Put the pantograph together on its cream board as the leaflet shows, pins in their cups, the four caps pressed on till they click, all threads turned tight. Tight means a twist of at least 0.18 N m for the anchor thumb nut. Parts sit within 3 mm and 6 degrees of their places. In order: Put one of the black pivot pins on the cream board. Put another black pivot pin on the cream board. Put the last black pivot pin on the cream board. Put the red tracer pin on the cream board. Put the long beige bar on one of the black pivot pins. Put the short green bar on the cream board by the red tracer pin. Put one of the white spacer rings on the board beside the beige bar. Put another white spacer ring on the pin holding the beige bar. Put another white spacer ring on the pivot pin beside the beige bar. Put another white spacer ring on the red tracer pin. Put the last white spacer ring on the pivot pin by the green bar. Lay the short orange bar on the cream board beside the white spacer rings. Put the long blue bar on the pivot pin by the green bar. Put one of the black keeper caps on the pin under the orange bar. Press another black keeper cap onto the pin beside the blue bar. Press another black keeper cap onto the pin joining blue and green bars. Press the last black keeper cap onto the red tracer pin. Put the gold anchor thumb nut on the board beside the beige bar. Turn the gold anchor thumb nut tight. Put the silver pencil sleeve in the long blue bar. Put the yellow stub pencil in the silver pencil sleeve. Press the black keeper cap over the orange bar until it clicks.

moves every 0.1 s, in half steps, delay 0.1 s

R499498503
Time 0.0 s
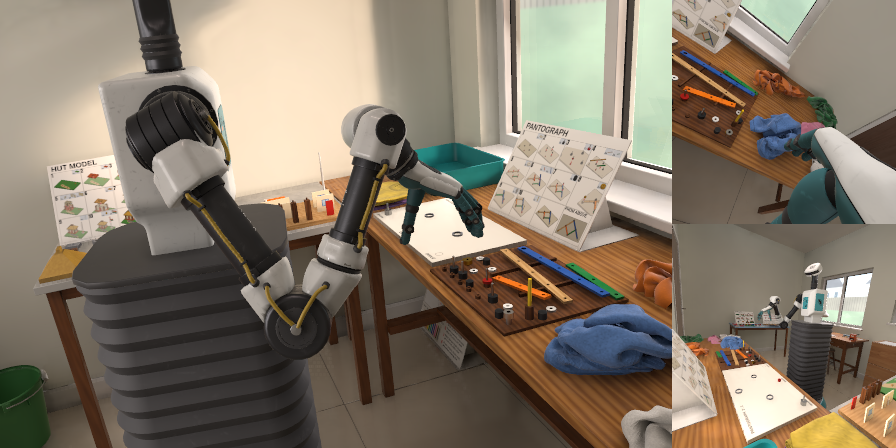C521 R532593472500600500599500513096t515488623i521606624m504606625r487607622l472604602e473605432

R499492503
R499476503e500480496
R499456503e498460496
R499440503e496444497
R496440502e498442496
R496446502e498448496
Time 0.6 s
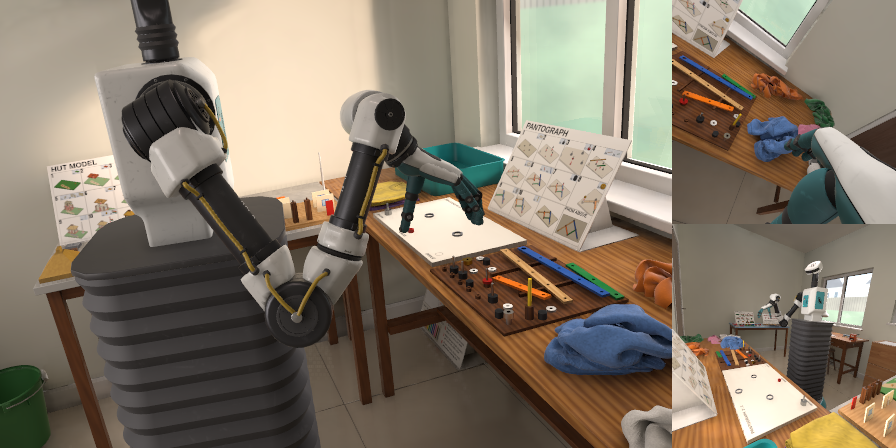C521 R532586472500600501599500513096t515488623i521606624m504606625r487607622l472604602e474599433

R498452501e496452495
R499464503e487458495
R499480503e484472494
hold
hold
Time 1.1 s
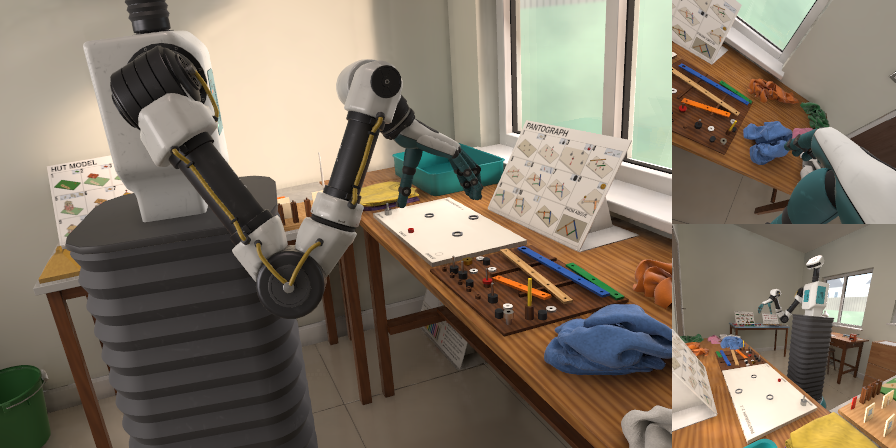C521 R532576472500600501599500513096t515488623i521606624m504606625r487607622l472604602e471588433

hold
hold
hold
hold
Ri501500500r500492501l500499501
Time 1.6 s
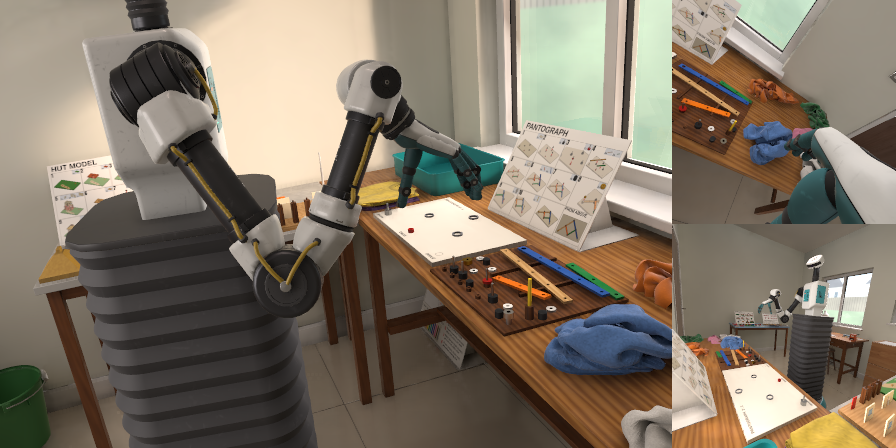C521 R532576472500600501599500513096t515488623i521606624m504606625r487607622l472604602e472588433

Ri502500500m501500500r500462496l502480507
Rm502500500r502437471l505448498
Ri502500500m502500500r502446450l507437471
Rr502473451l505458452
Rr501495472
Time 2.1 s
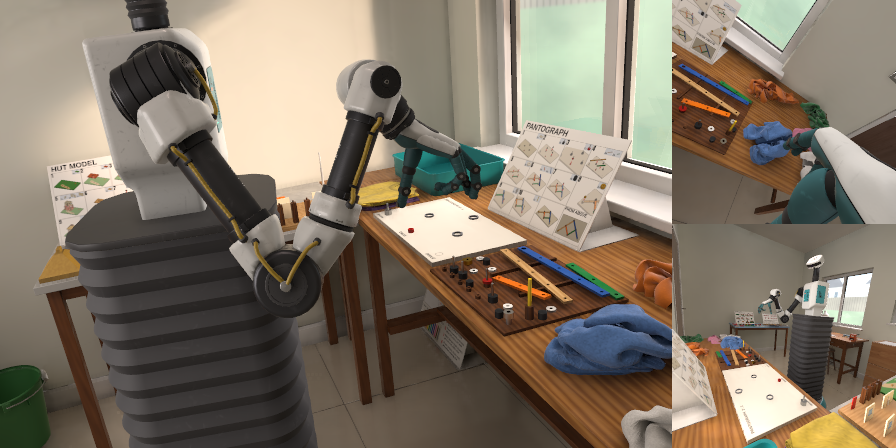C521 R532576472500600501599500513096t515488623i523605624m506606625r489541584l478543590e472588433

Rl500500482
hold
Rr500500499l501500498
R498498505
R497498508503500501500
R496500511505498502500
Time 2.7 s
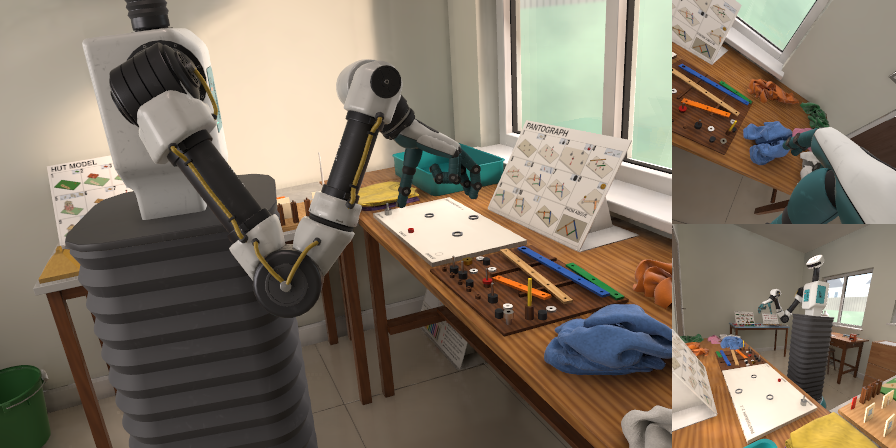C521 R532576472500600501599500513096t515488623i524605624m506606625r490540567l479539560e472588433

R496500515509498500500
R496500520512498501500
R493500523514498502500
R493502528517498503500
R490502531520498504500
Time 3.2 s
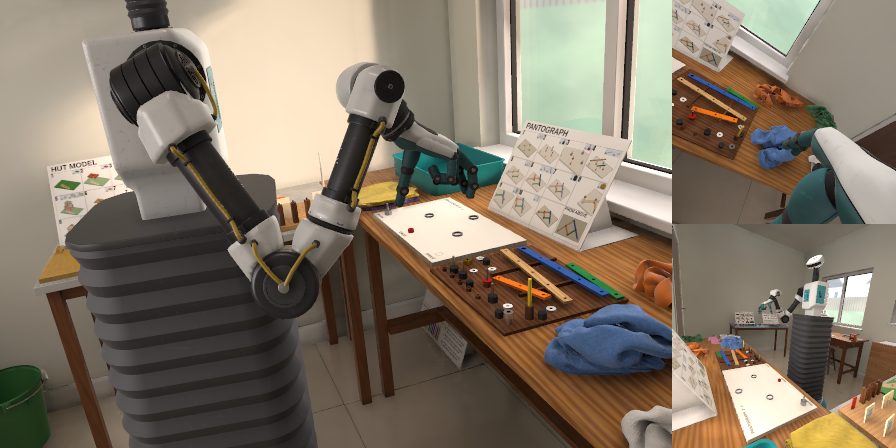C521 R531577476498600509599500514096t515488623i524605624m506606625r490540567l479539560e470589433

R489500534524498504500
R487498537528498507500
R484498541531498510500
R481496544532498511500
R480494547537498513500
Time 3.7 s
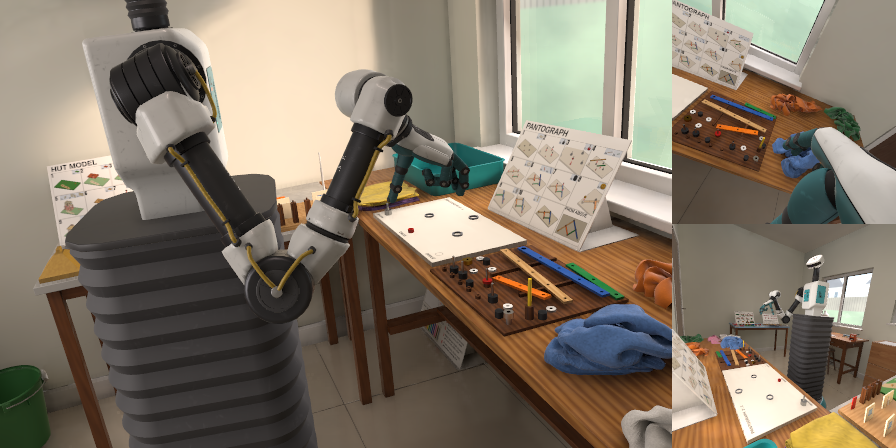C521 R528577484494596528599502516096t515488623i524605624m506606625r490540567l479539560e468590432

R478490546540500514500
R476486547544500519500
R475480545546502522500
R472474544550502527500
R471468542554504530500
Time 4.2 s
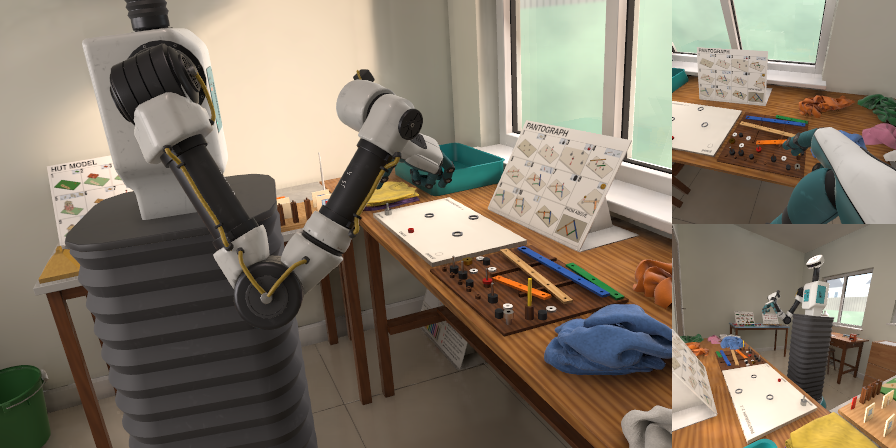C521 R523575496482580557598510518096t515488623i524605624m506606625r490540567l479539560e464591432

R473462537556504533500
R475456532558506539500
R478450524561506544500
R482446518561506549500
R487442506563506554500
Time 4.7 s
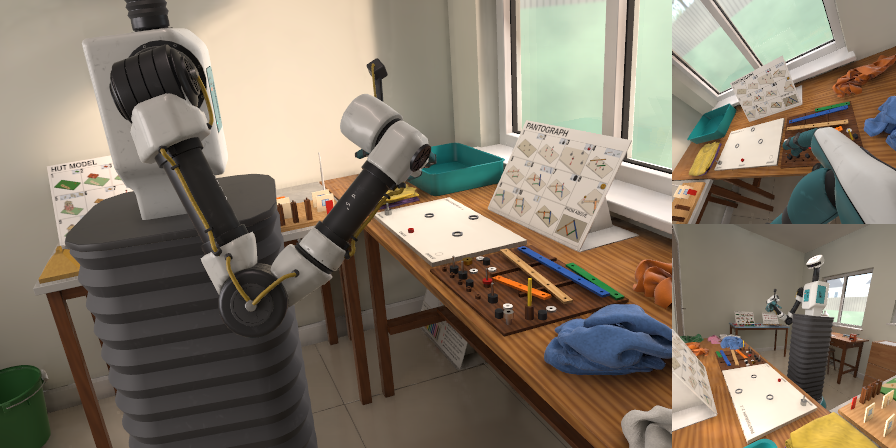C521 R516564505467538586593528523096t515488623i524605624m506606625r490540567l479539560e458593430

R494438496563506559500
R499440485566506564500
R506442475566506568500
R513448463566504575500
R521454450567502577500
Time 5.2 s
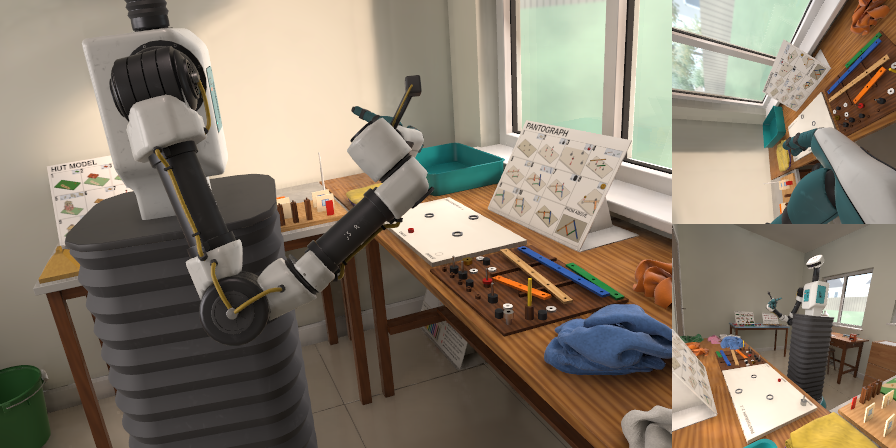C521 R515548503470474591574554540096t515488623i524605624m506606625r490540567l479539560e451595429

R527464441568500578500
R532476432567498581500
R537488425568496583500
R540502417569492585500
R543516413572490586500
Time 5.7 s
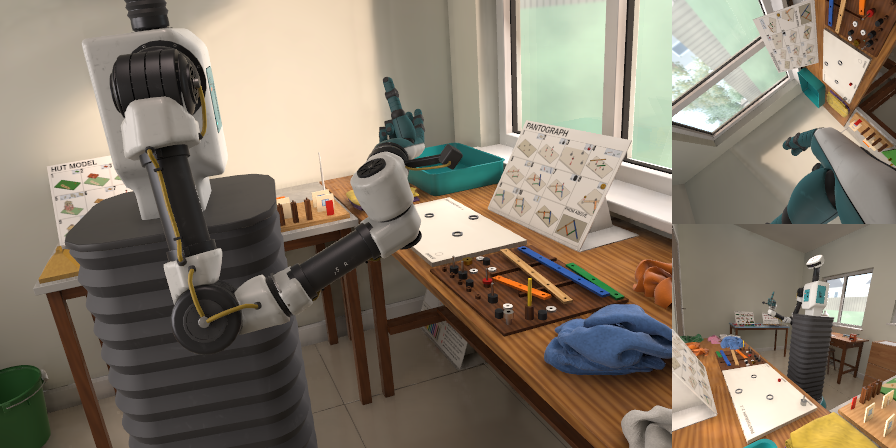C521 R524538487506421561534559573096t515488623i524605624m506606625r490540567l479539560e441596426

R543532409572488587500
R543550409574488587500
R540566408577488588500
R539584409579488587500
R531598412581488586500
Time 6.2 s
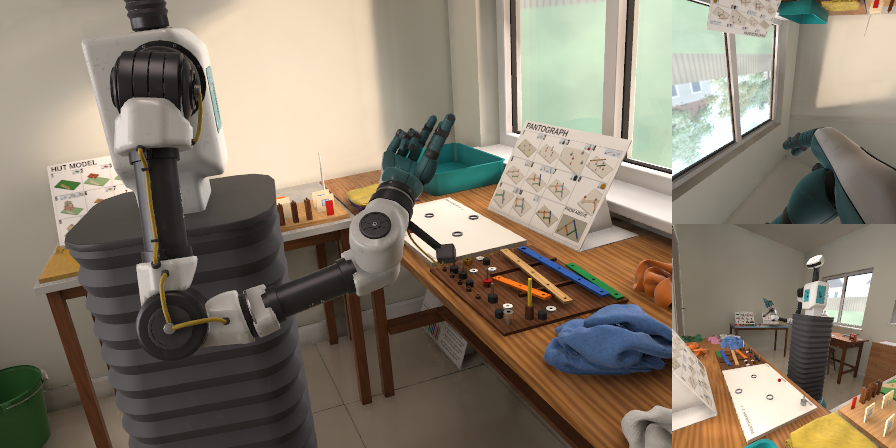C521 R536547463563423515496516599096t515488623i524605624m506606625r490540567l479539560e429595424

R525612417583490582500
R519620423584492580500
R512630428587494581500
R506634437586494579500
R502636448586496579500
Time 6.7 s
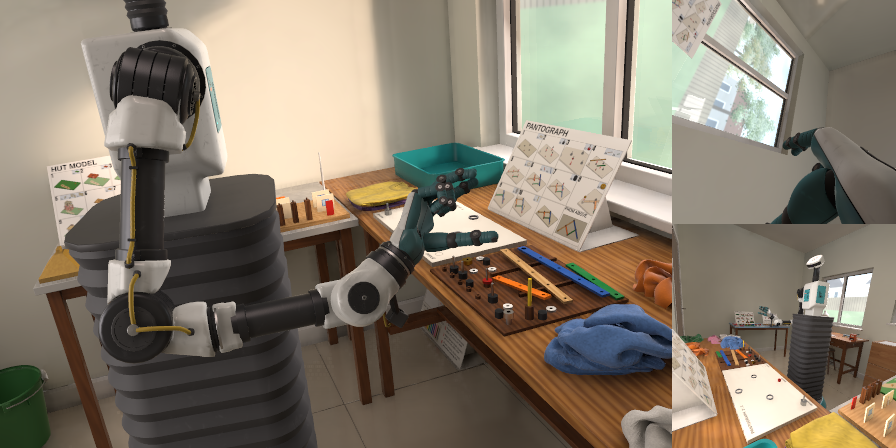C521 R543577442598481488500447585096t515488623i524605624m506606625r490540567l479539560e418593422

R500632462583498578500
R502624481583500578500
R508608503577498574500
R511588523568494569500
R515564537556490562500
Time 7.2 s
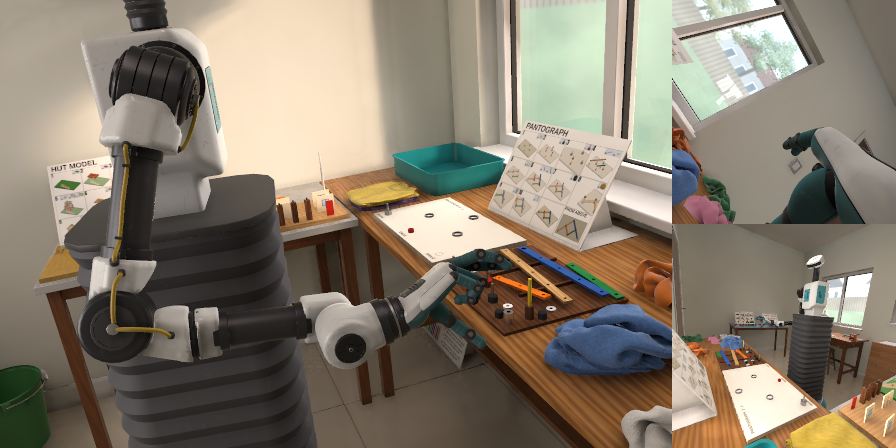C521 R543612434585553506549418530096t515488623i524605624m506606625r490540567l479539560e414592420

R517546550546488556500
R515528555539486550500
R510516559531482547500
R506504559524478542500
R501498559516476539500
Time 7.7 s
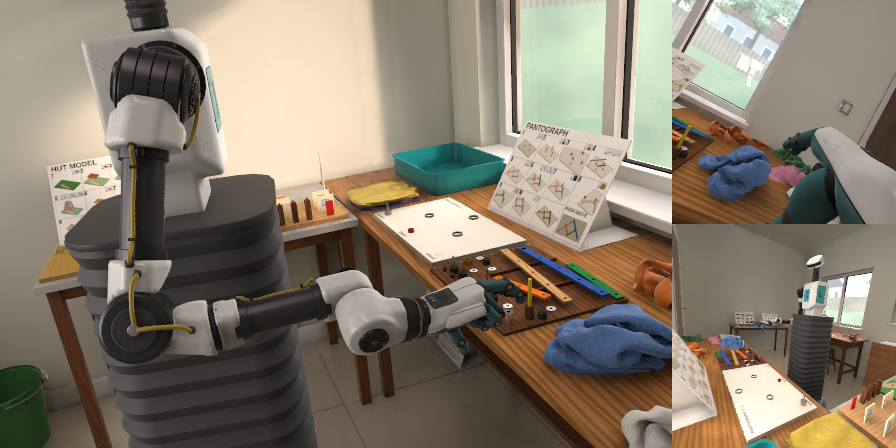C521 R545622446557575534576436511096t515488623i524605624m506606625r490540567l479539560e420593420

R498492556509476533500
R496490553503474530500
R496490548498474523500
R496488542492472520500
R495486536487472515500
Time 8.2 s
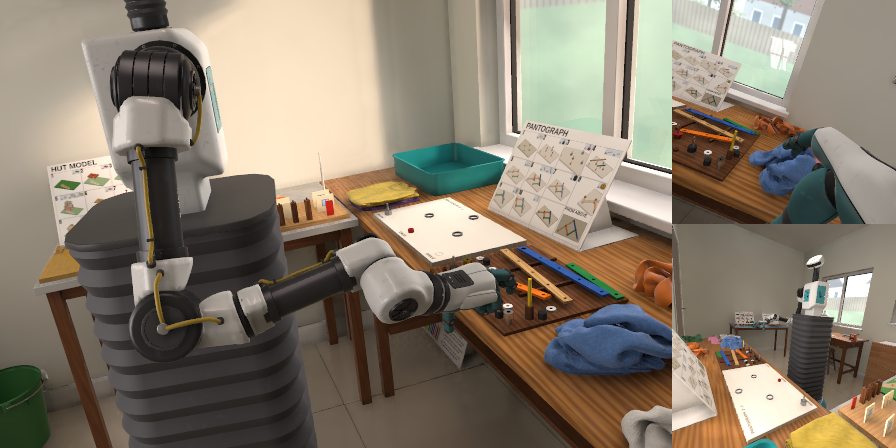C521 R543622460525584548587459526096t515488623i524605624m506606625r490540567l479539560e432595423

R494486529482472513500
R496486524480472509500
R498486519478472506500
R498486514477472502500
R498486510477472502500
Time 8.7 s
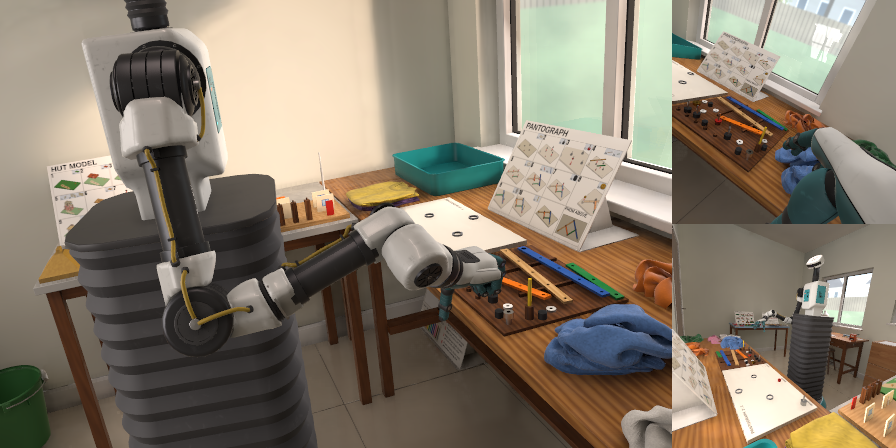C521 R542619465508592538581472551096t515488623i524605624m506606625r490540567l479539560e442596427

R499484507476474500500
R499484503476476500500
R501484502478478500500
R500484500478478500500
R500484500479478499500
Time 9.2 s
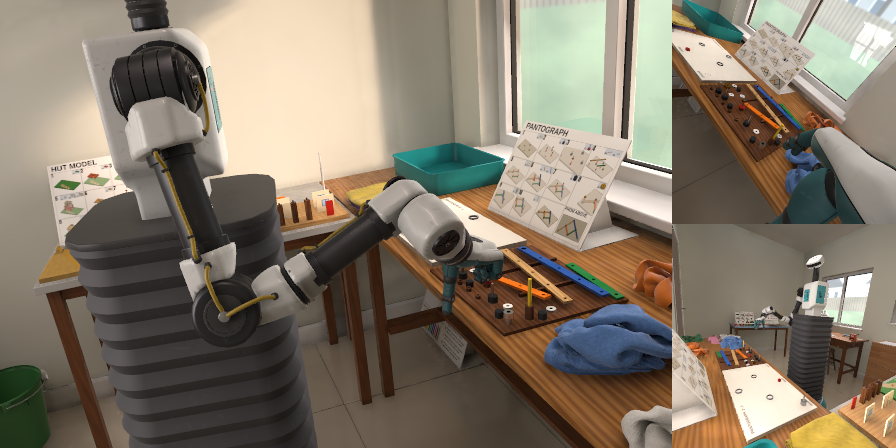C521 R541617465502598521569484570096t515488623i524605624m506606625r490540567l479539560e451596433

R498484496482480500500
R498484496484482499500
R498486496485484501500
R499486498487486500500
R499486498489488501500
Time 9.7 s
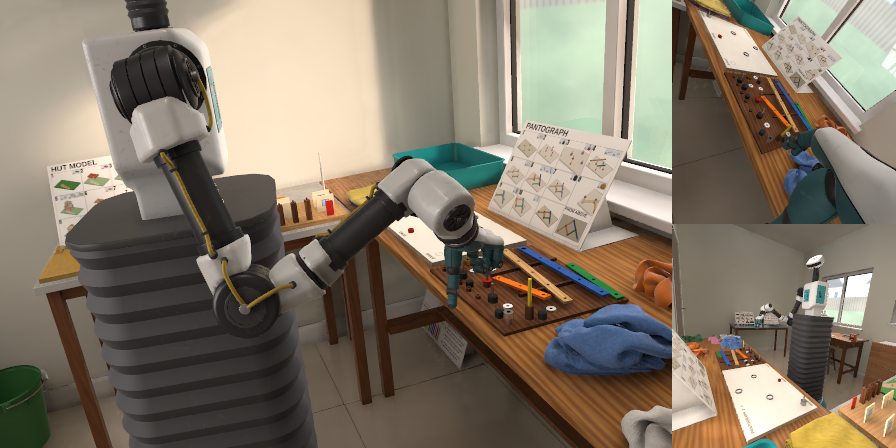C521 R541614464500600507557494582096t515488623i524605624m506606625r490540567l479539560e457595436

R499488498491490500500
R497490499493492499500
R498492501494494501500
R498492501496496500500
hold
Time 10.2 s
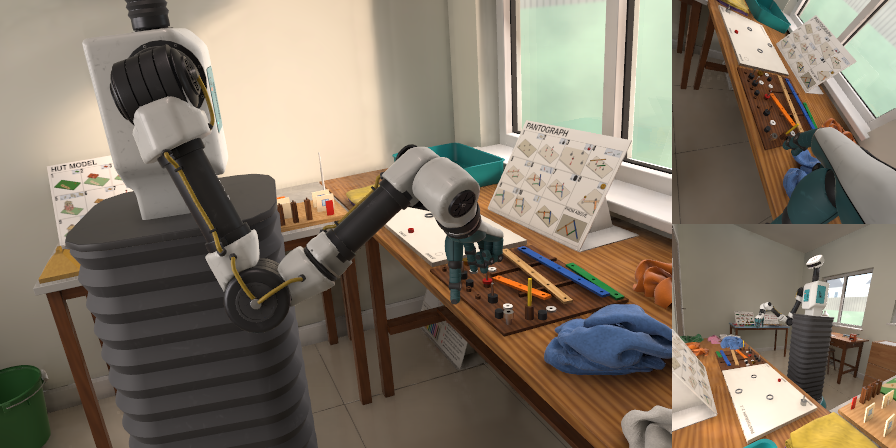C521 R541612463500600501551499586096t515488623i524605624m506606625r490540567l479539560e459595438

hold
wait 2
R499496503
R497494504
hold
hold
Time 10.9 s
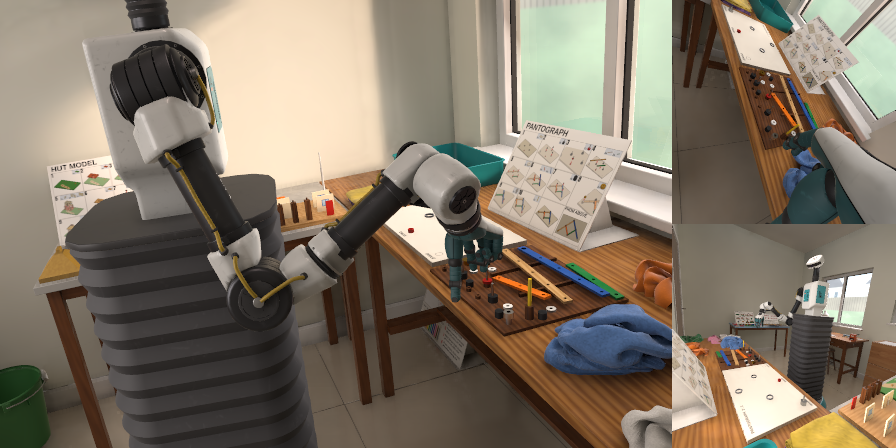C521 R541611463500600500551500586096t515488623i524605624m506606625r490540567l479539560e459595438

R499498503
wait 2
Rt500511501i500485501m500488500
hold
Rt500513501i500487500m500488500
Rt500512500i500490500m500488500
Rt500513500i500488500m500488500
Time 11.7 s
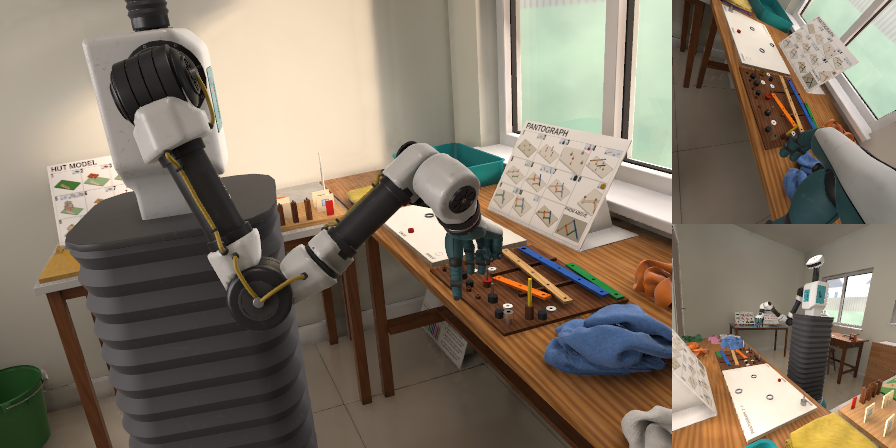C521 R541611463500600500551500586078t515499624i524590625m506595625r490540567l479539560e459595439

Rt500512500i500488500m500488500
Rt500511500i500488500m500488500
Rt500510500i500489500m500488500
Rt500509500i500495500m500489500
Rt500508500i500496500m500495500
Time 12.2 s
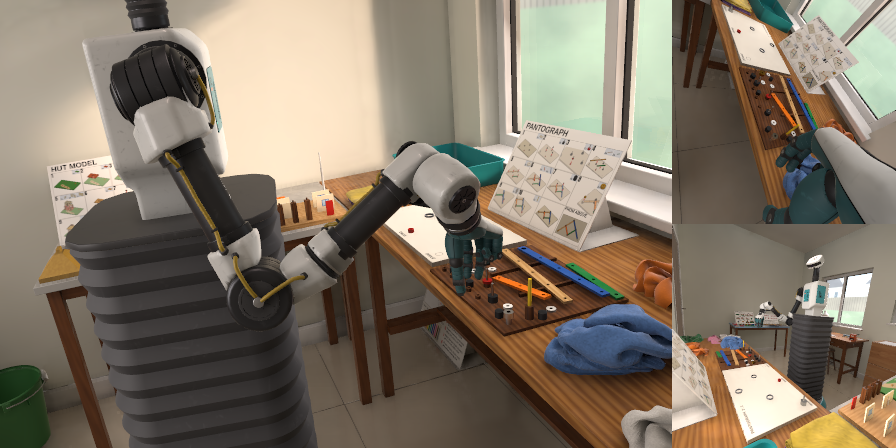C521 R541611463500600500551500586042t515517624i524573626m506576625r490540567l479539560e459595439

Rt500503500m500496500
Rt500503500
Rt500505499i499496499m500495499r500500499l500500499
Rt500501500i500499500m500499500
Rt500501500m500501500
hold
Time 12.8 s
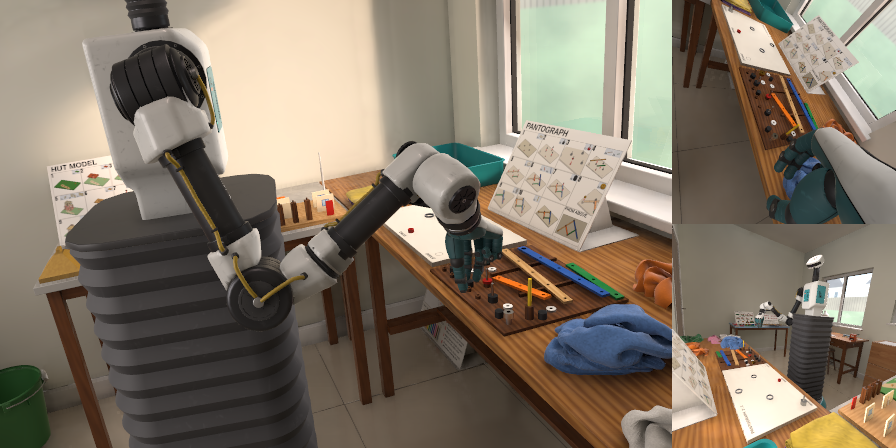C521 R541611463500600500551500586027t515525624i524568626m506568625r490540566l479539559e459595439

Ri500501500
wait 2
B501502500
B506510500
B512521500
B519532500
B524541500
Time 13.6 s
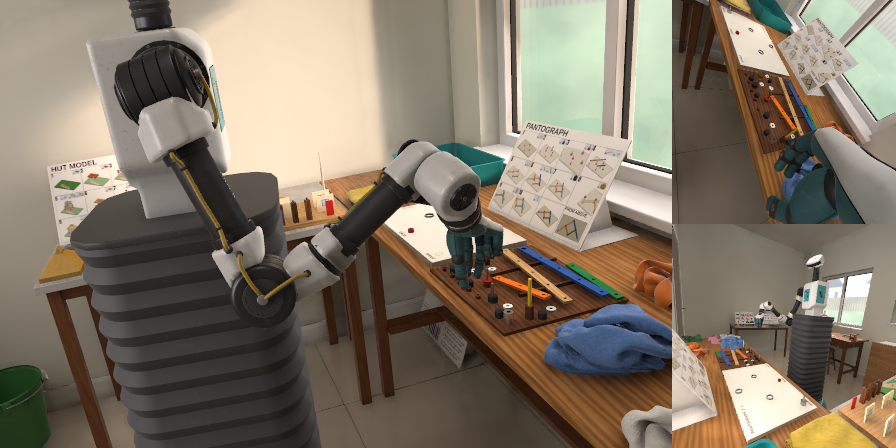C521 R543611467500600501551499586028t515525624i524568625m506569625r490540566l479539559e461595443

B528549501
B532555501
B533557500
B534558500
B533557500
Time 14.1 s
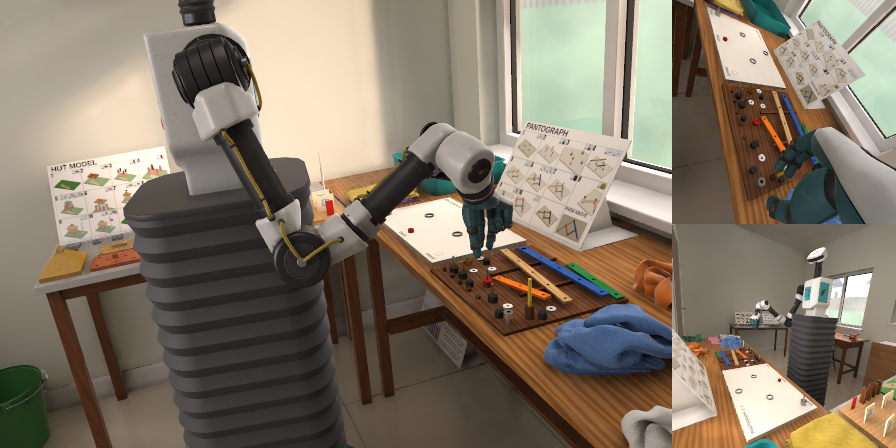C521 R556611498500600500551500586028t515525624i524568625m506569625r490540566l479539559e473595470

B530552501
B527546501
B522538500
B517529500
B510517500
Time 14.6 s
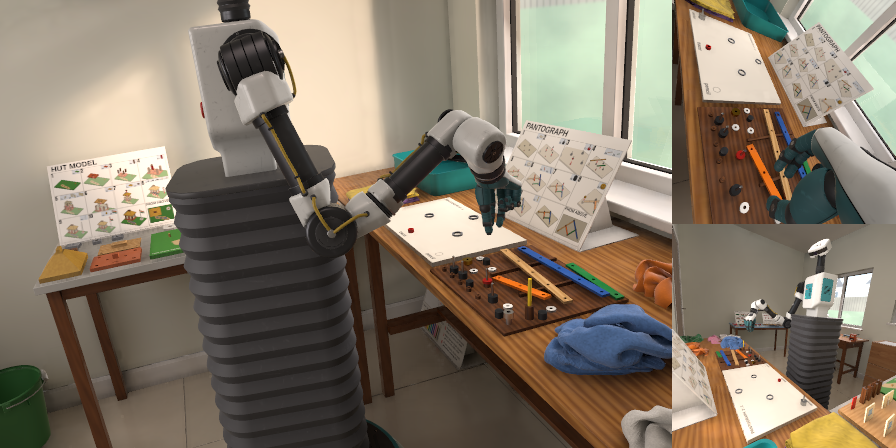C521 R567611524500600500551500586028t515525624i524568625m506569625r490540566l479539559e484595497

hold
hold
hold
hold
hold
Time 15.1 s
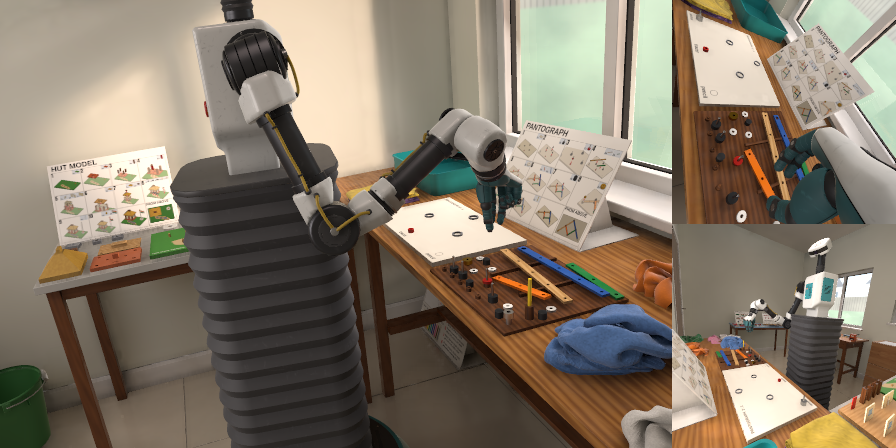C521 R568611525500600501551500586028t515525624i524568625m506569625r490540566l479539559e486595501

hold
hold
hold
hold
hold
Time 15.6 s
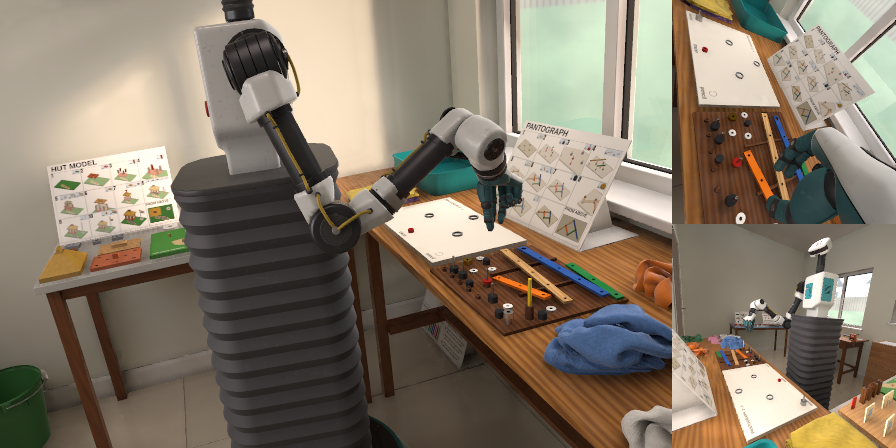C521 R568611526500600500551500586028t515525624i524568625m506569625r490540566l479539559e486595502

hold
R497518504
R498544505
R496572506
R498586505
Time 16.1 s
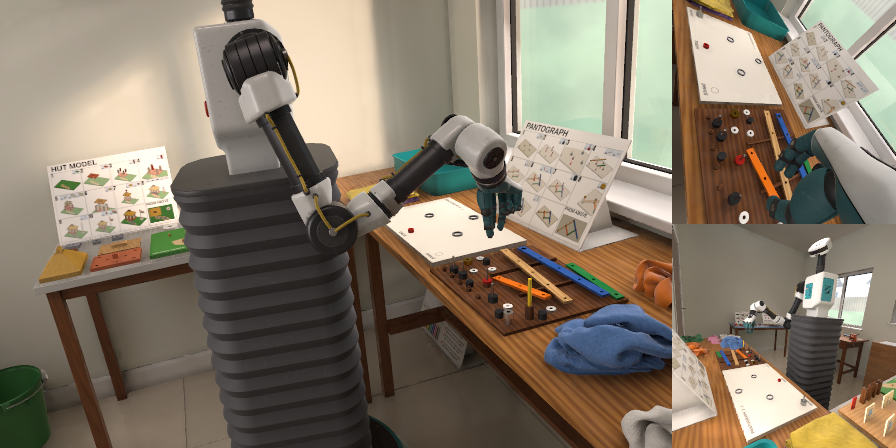C521 R568619527500600500551500586028t515525624i524568625m506569625r490540566l479539559e484596503

R496596506
R495598504
R495590504
R497572504
R499542503
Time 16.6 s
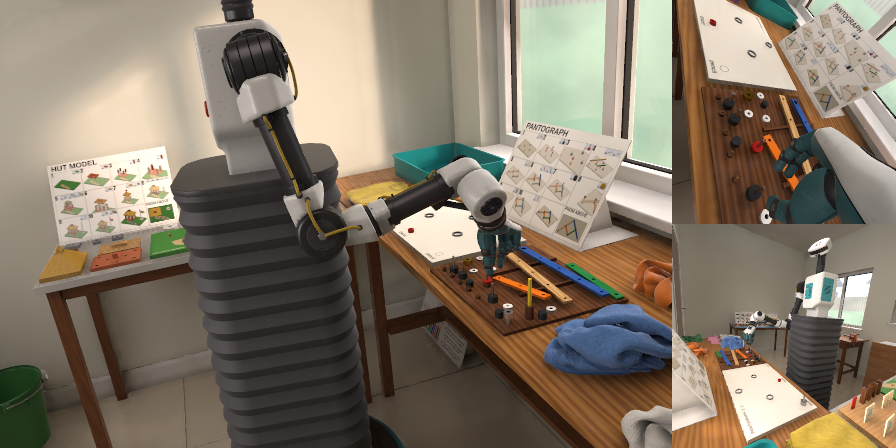C521 R567639527499600500551500586028t515525624i524568625m506569625r490540566l479539559e479597506

R499516503
hold
hold
hold
R497514504
R495532503
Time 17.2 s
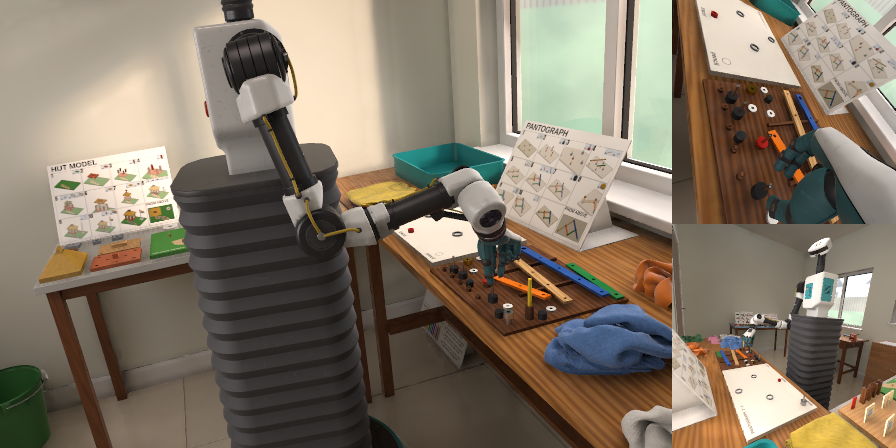C521 R567643527500600500551500586028t515525624i524568625m506569625r490540566l479539559e479598507

R495544503
R496542502
R497536504
R497528504t500505500i500495500m500495500
R499518503
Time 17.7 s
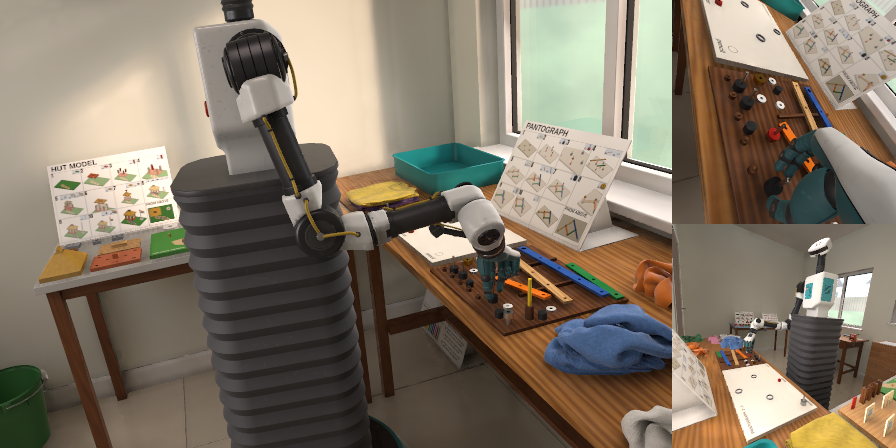C521 R566653528500600500551500586028t515526624i524568625m506569625r490540566l479539559e478598508

Rt500505500i500495500m500495500
Rt500504500i500494500m500495500
Rt500504500i500495500m500495500
R498498501t500499500m500499500
Rt500506498i499498499m500498499
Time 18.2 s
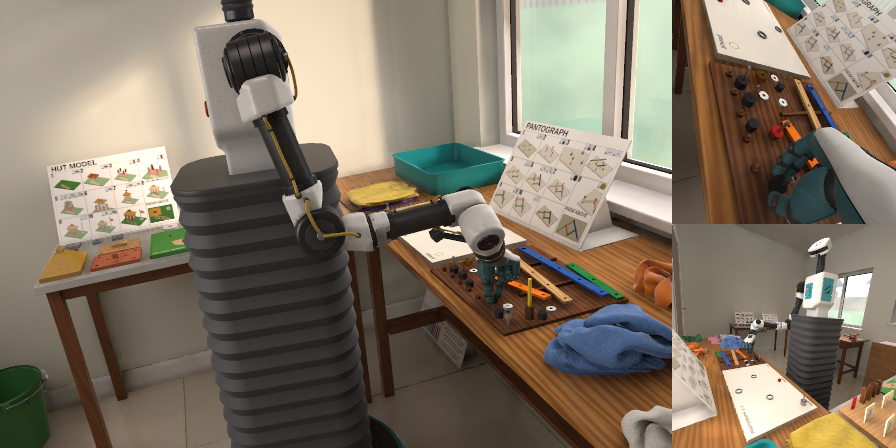C521 R567655528500600500551500586017t515530625i524561626m506562626r490540566l479539559e479598508

Rt501512496i499496498m500496497r500501498l500501498
Rt502517495i499494498m500494497r500500497l501500497
Rt502515496r500500497l501501497
R499488503t501514496i499493498m500493498r500500497l501501497
R499474503r500500497
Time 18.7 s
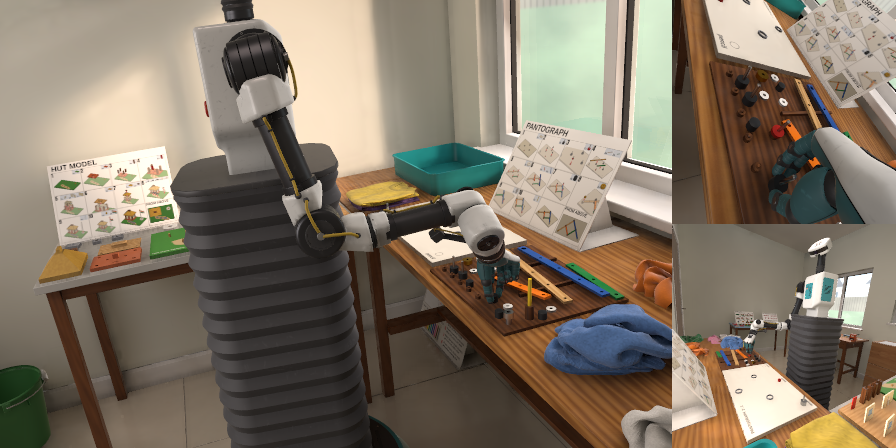C521 R566654528500600500551500586014t515532624i524561626m506562625r490540562l479540556e478598508

R509460505499504498500t501513496i498492497m500493497r500500497l500500498
R526456508500512500500r500501497l500500498
R549462514500522500500
R570476518500530500500i499493498r500501498l500501498
R584488522500534500500
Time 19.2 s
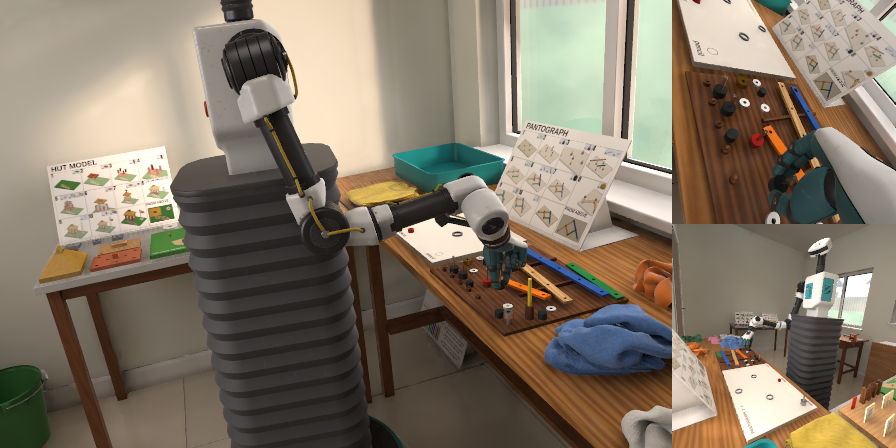C521 R572647529500600500558500581014t515532624i524561625m506562625r490541558l479540553e481598510

R586494523500536500500r500501498l500501498
R584496522500536500500
R581498521499534498500
R573496519499530498500r499501499
R561496516499524498500
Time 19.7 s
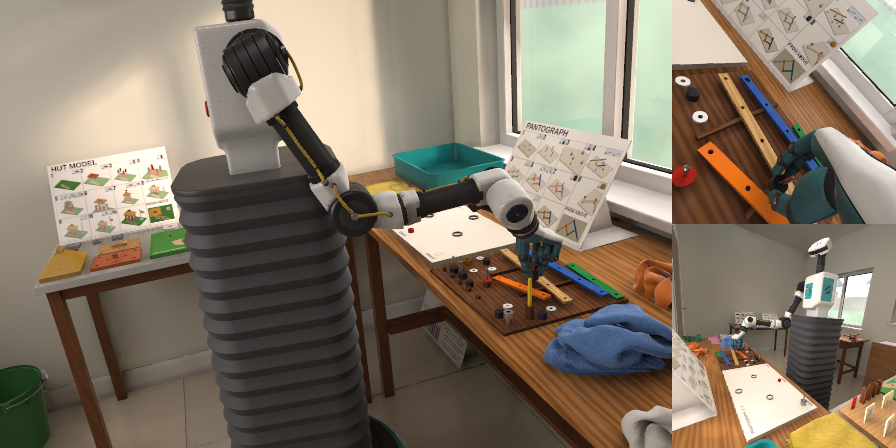C521 R593647534499600501579500562014t515532624i524561625m506562625r490542556l478541551e495592519

R541496512499516498500
R520496508
hold
hold
hold
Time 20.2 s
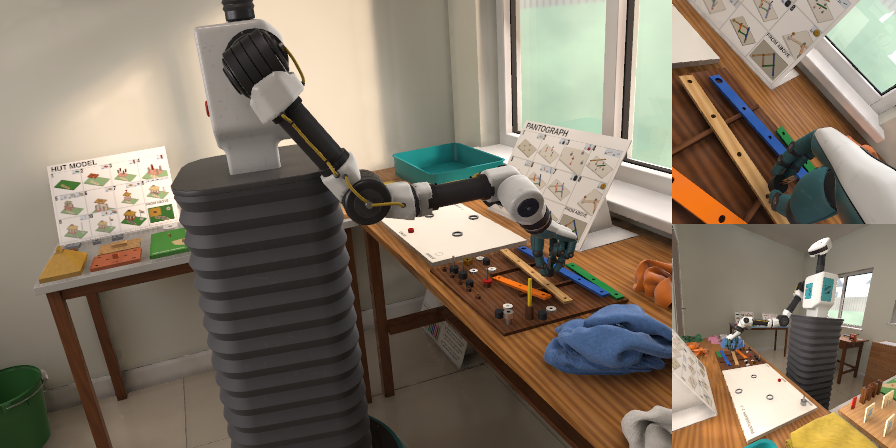C521 R600646536500600500584500554014t515532624i524561625m506562625r490542556l478541551e502588523

hold
B500500505
B500500514
B500500524
B500500534
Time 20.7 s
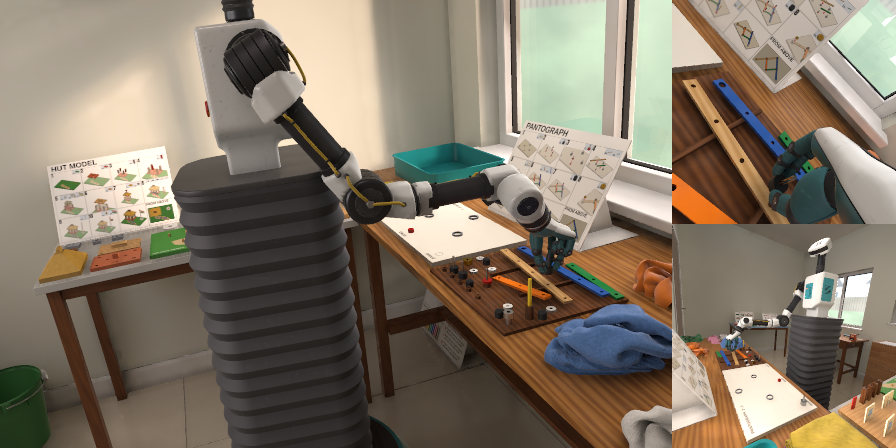C521 R600646539500600500583500556014t515532624i524561625m506562625r490542556l478541551e503588524

B500500544
B500500553
B500500561
B500500567
B500500573
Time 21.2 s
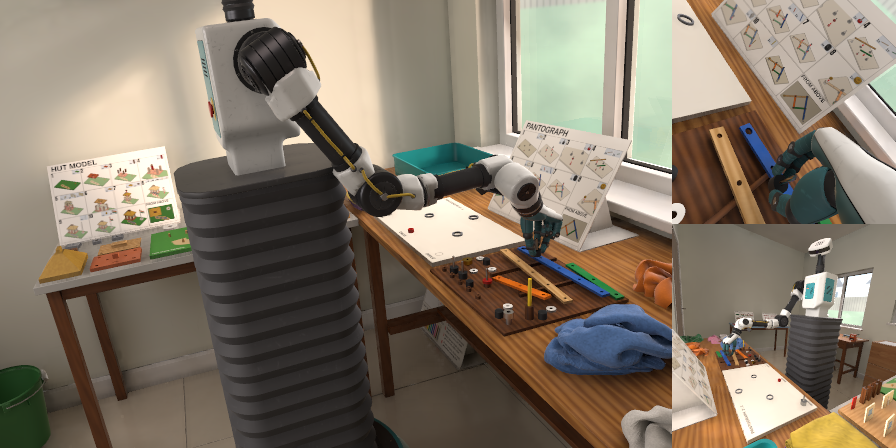C521 R602647567500600500571500570014t515532624i524561625m506562625r490542556l478541551e508588533

Rt502514496r500501500 B500500579
B500500582
B500500584
B500500584
B500500585
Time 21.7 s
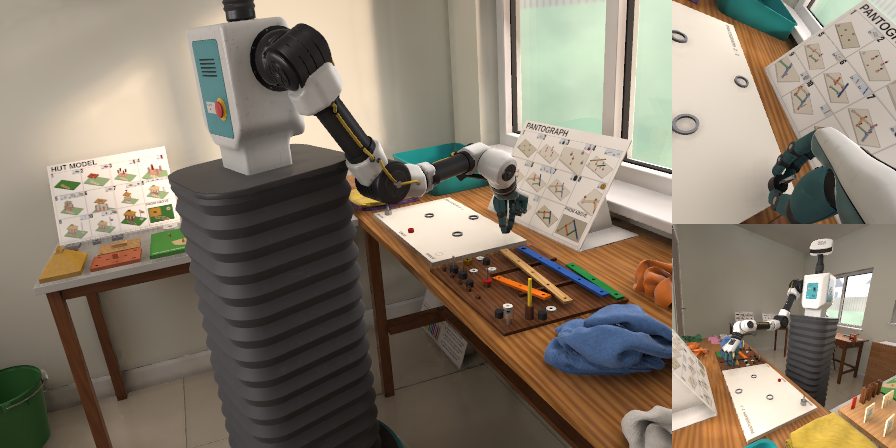C521 R592646614500600500546500589014t516532624i524561626m506562625r490543556l478541551e514588553

B500500583
B500500579
B500500574
B500500570
B500500564
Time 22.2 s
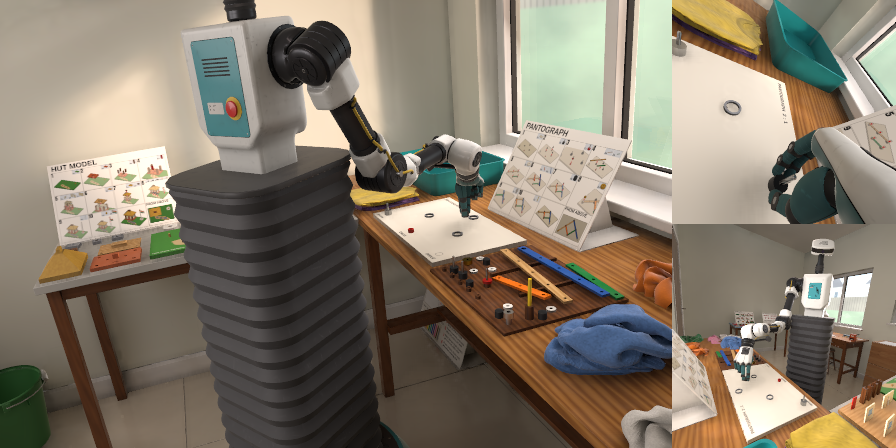C521 R574647648500600500522500598014t516532624i524561626m506562625r490543556l478541551e514588568

B500500556
B500500547
B500500537
B500500528
B500500518
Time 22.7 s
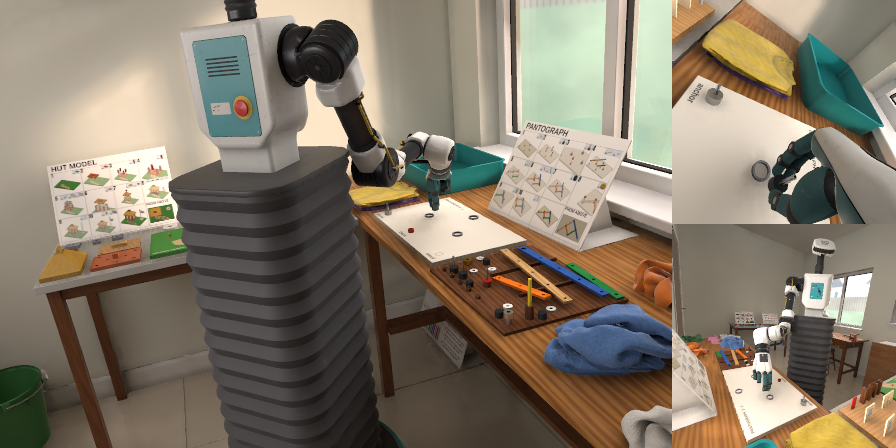C521 R556647668500600500504500600014t516532624i524561626m506562625r490543556l478541551e511588580

hold
hold
hold
R495500504503500501500 B500500500
R493504508504500503500
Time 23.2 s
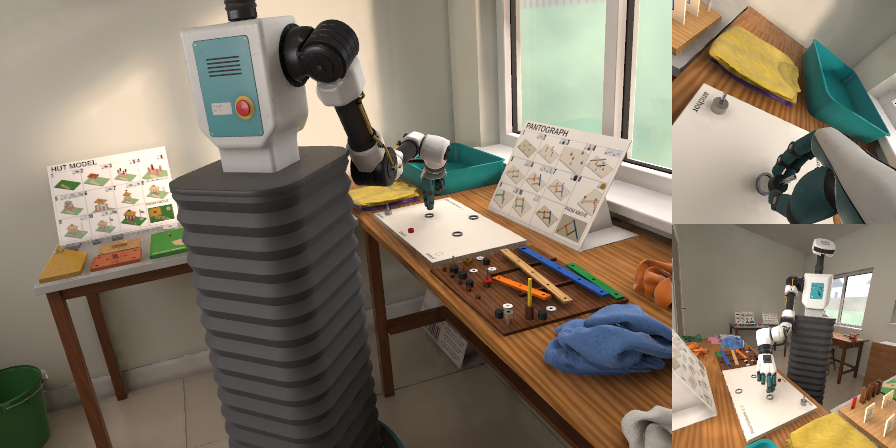C521 R554647670500600500502500600014t516532624i524561626m506562625r490543556l478541551e510588582

R493508508
R495508503
R496512500
R497514499
R497514499
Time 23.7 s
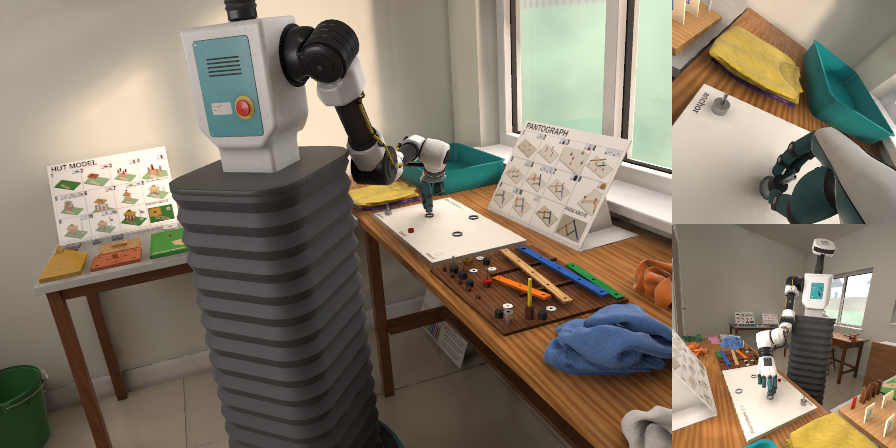C521 R553650671498600502502498600014t516532624i524561626m506562625r490543556l478541551e511588582

R497510499
R497508499
R497506499
hold
hold
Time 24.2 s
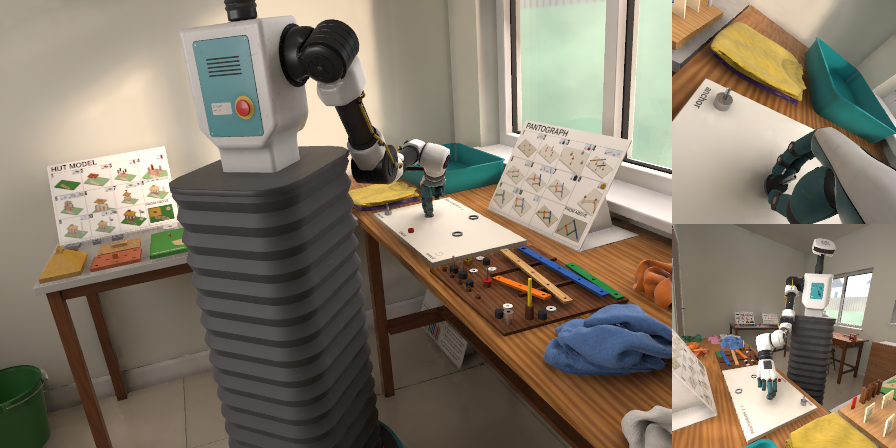C521 R553653671498600502502498600014t516532624i524561626m506562625r490543556l478541551e511587583

hold
Rt502510497i499494498m499495498
R497494499t501503499i500498499m500498499
Rt500499500i500501500m500501500
R497494499t500497500i500503500m501503500
R497494499t500495500i500505500m500505500
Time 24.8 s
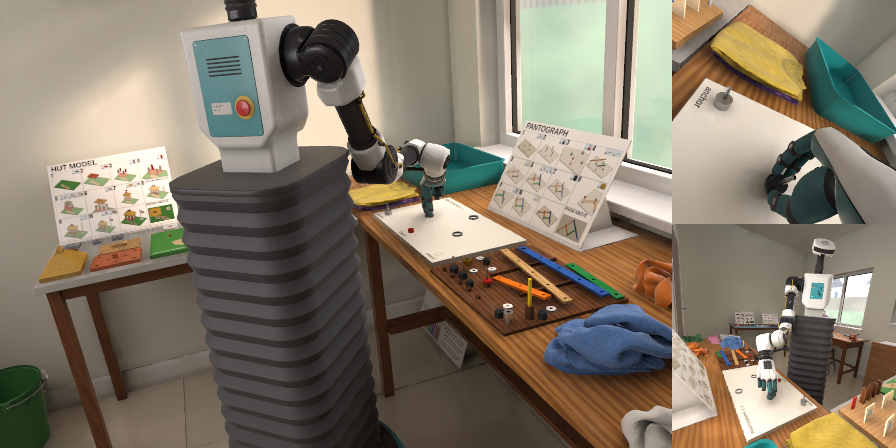C521 R553652671498600502502498600016t516531624i525562625m506562625r490543556l478541551e511588583

R499488498t499495500i499506500m500506500r500498503l500500503
R498472492500502500500t499497500m500504500r500499503l500499503
R500454482498508501500r500498507l501498506
R504440461495516503500r500500504l500499504
R508438438493524503500r500500503l500500503
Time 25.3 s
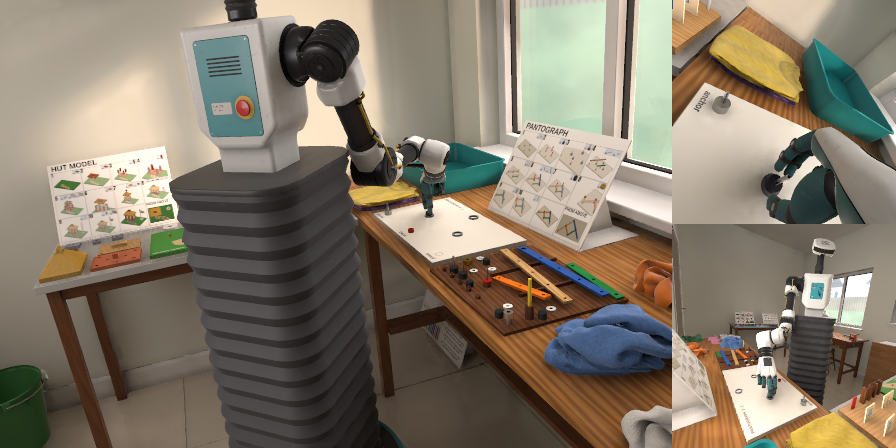C521 R553648670498600502504498600028t515526624i524569626m507569625r490541560l478540554e510589581

R510454409490532502500r500500502l500500502
R512476390488538503500r500500502
R509492379488540503500r500500502
R508496377490542502500r500500502l501500501
R506498378491542500500
